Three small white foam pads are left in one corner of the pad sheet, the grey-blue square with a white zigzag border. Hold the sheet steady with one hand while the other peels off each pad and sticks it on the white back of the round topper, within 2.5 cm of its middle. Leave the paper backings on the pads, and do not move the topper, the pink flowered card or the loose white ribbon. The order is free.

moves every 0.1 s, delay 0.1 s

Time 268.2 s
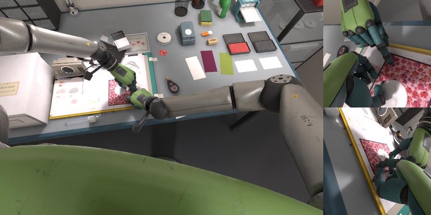C566 R468670324496598517425486565000t532578594i529610621m506540564r490538559l478537555e566589296 L454670346500600500411500545004t517467606i518439608m506456574r490460566l479461560e391562320

hold
hold
hold
hold
hold
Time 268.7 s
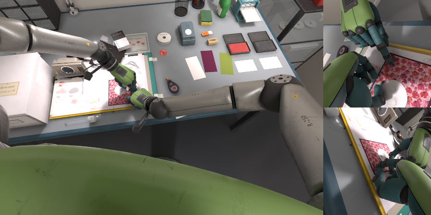C566 R468670324496598517425486565000t532578594i529610621m506540564r490538559l478537555e566589296 L454670346500600500411500545004t517467606i518439608m506456574r490460566l479461560e391562320

hold
hold
hold
hold
hold
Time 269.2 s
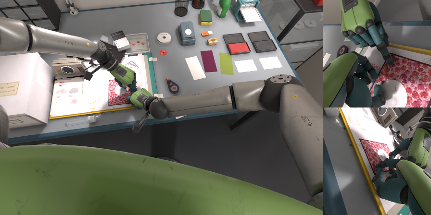C566 R468670324496598517425486565000t532578594i529610621m506540564r490538559l478537555e566589296 L454670346500600500411500545004t517467606i518439608m506456574r490460566l479461560e391562320

hold
Ri500498501
hold
hold
hold
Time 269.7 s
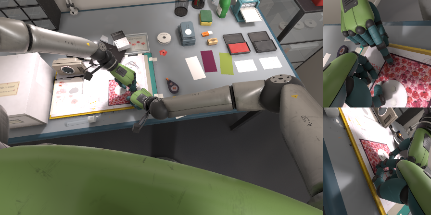C566 R468670324496598517425486565000t532578594i529610621m506540564r490538559l478537555e566589296 L454670346500600500411500545004t517467606i518439608m506456574r490460566l479461560e391562320

Ri500499501
hold
hold
Ri500500499
Ri500500499
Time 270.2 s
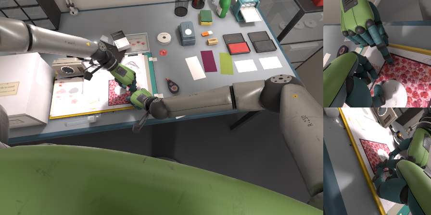C566 R468670324496598517425485565000t532578594i529610622m506540564r490538559l478537555e566589296 L454670347500600500411500545004t517467606i518439608m506456574r490460566l479461560e391562320

hold
Ri500498501
Ri500498501
hold
hold
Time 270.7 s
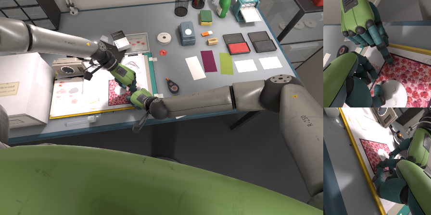C566 R468670324496598517425486565000t532578594i529610621m506540564r490538559l478537555e566589296 L454670346500600500411500545004t517467606i518439608m506456574r490460566l479461560e391562320

hold
hold
hold
hold
hold
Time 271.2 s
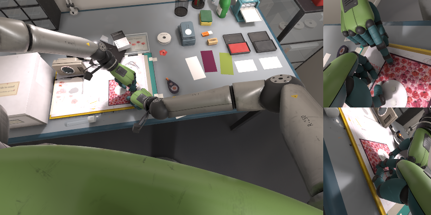C566 R468670324496598517425486565000t532578594i529610621m506540564r490538559l478537555e566589296 L454670346500600500411500545004t517467606i518439608m506456574r490460566l479461560e391562320

hold
hold
hold
hold
hold
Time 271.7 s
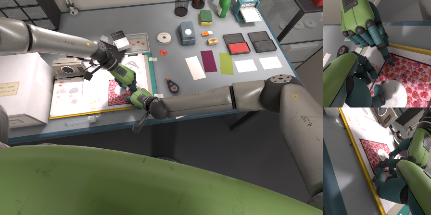C566 R468670324496598517425486565000t532578594i529610621m506540564r490538559l478537555e566589296 L454670346500600500411500545004t517467606i518439608m506456574r490460566l479461560e391562320

hold
hold
hold
hold
Ri500498501
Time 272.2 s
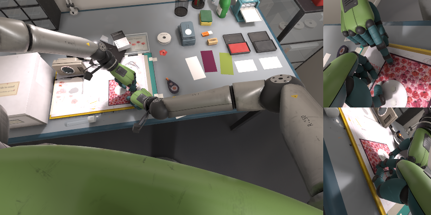C566 R468670324496598517425486565000t532578594i529610621m506540564r490538559l478537555e566589296 L454670346500600500411500545004t517467606i518439608m506456574r490460566l479461560e391562320

hold
hold
hold
hold
hold
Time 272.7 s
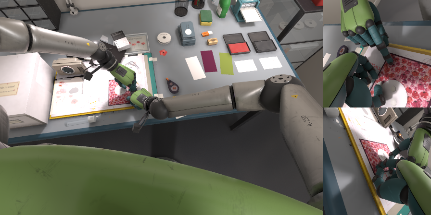C566 R468670324496598517425485565000t532578594i529610622m506540564r490538559l478537555e566589296 L454670346500600500411500545004t517467606i518439608m506456574r490460566l479461560e391562320

hold
hold
hold
Ri500499500
hold
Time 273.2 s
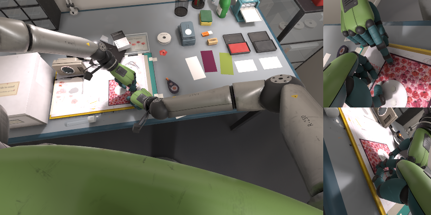C566 R468670324496598517425485565000t532578594i529610622m506540564r490538559l478537555e566589296 L454670346500600500411500545004t517467606i518439608m506456574r490460566l479461560e391562320

hold
hold
hold
hold
hold
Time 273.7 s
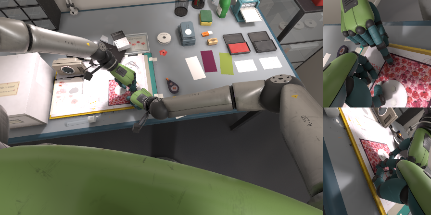C566 R468670324496598517425486565000t532578594i529610621m506540564r490538559l478537555e566589296 L454670346500600500411500545004t517467606i518439608m506456574r490460566l479461560e391562320

hold
hold
hold
hold
Ri501499501
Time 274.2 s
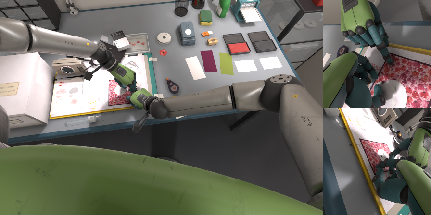C566 R468670324496598517425486565000t532578594i529610621m506540564r490538559l478537555e566589296 L454670346500600500411500545004t517467606i518439608m506456574r490460566l479461560e391562320

hold
hold
hold
hold
Ri500499500
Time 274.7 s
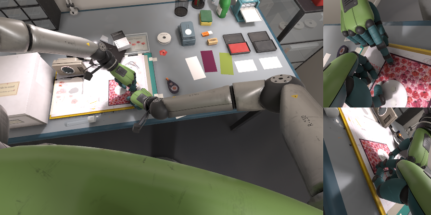C566 R468670324496598517425485565000t532578594i529610622m506540564r490538559l478537555e566589296 L454670346500600500411500545004t517467606i518439608m506456574r490460566l479461560e391562320

Ri500501500
Ri499500500
hold
Ri500501500
Ri500499500
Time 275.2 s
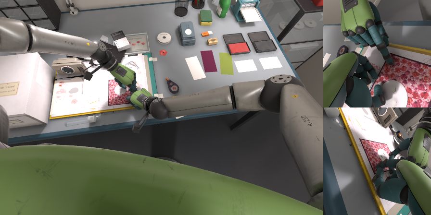C566 R468670324496598517425486565000t532578594i529611621m506540564r490538559l478537555e566589296 L454670347500600500411500545004t517467606i518439608m506456574r490460566l479461560e391562320

Ri500498500
hold
hold
hold
hold
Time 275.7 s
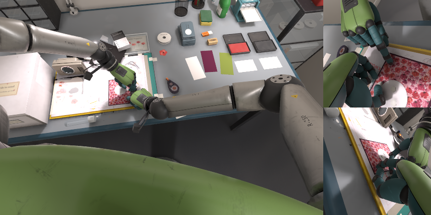C566 R468670324496598517425486565000t532578594i529610621m506540564r490538559l478537555e566589296 L454670346500600500411500545004t517467606i518439608m506456574r490460566l479461560e391562320

hold
Ri501498501
hold
hold
hold
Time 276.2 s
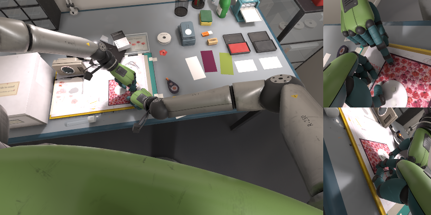C566 R468670324496598517425486565000t532578594i529610621m506540564r490538559l478537555e566589296 L454670346500600500411500545004t517467606i518439608m506456574r490460566l479461560e391562320

Ri500498500
hold
hold
Ri499498501
Ri499499501
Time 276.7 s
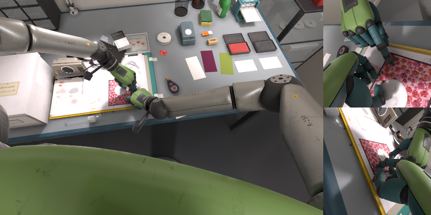C566 R468670324496598517425486565000t532578594i529609621m506540564r490538559l478537555e566589296 L454670346500600500411500545004t517467606i518439608m506456574r490460566l479461560e391562320

hold
hold
hold
hold
hold
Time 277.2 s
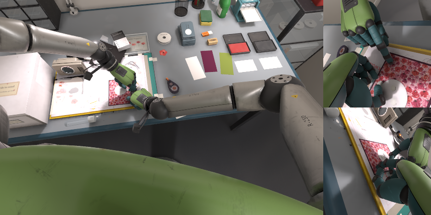C566 R468670324496598517425485565000t532578594i529609622m506540564r490538559l478537555e566589296 L454670347500600500411500545004t517467606i518439608m506456574r490460566l479461560e391562320

Ri500499500
hold
hold
Ri500500501
hold
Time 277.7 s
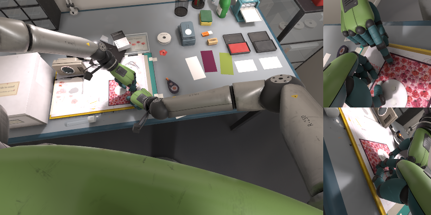C566 R468670324496598517425486565000t532578594i529609621m506540564r490538559l478537555e566589296 L454670346500600500411500545004t517467606i518439608m506456574r490460566l479461560e391562320

hold
Ri500499500
hold
hold
hold
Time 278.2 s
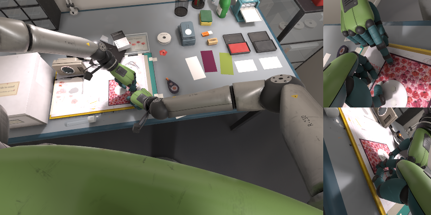C566 R468670324496598517425485565000t532578594i529610621m506540564r490538559l478537555e566589296 L454670347500600500411500545004t517467606i518439608m506456574r490460566l479461560e391562320

hold
hold
hold
hold
hold
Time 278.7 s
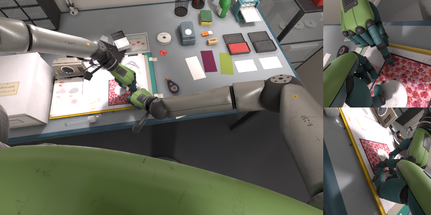C566 R468670324496598517425486565000t532578594i529610621m506540564r490538559l478537555e566589296 L454670346500600500411500545004t517467606i518439608m506456574r490460566l479461560e391562320

hold
hold
hold
hold
hold
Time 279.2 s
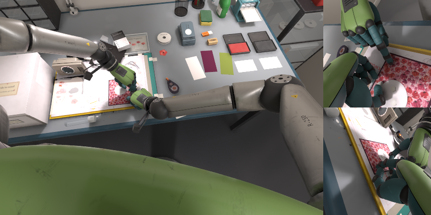C566 R468670324496598517425486565000t532578594i529610621m506540564r490538559l478537555e566589296 L454670347500600500411500545004t517467606i518439608m506456574r490460566l479461560e391562320

hold
hold
Ri500498500
hold
hold
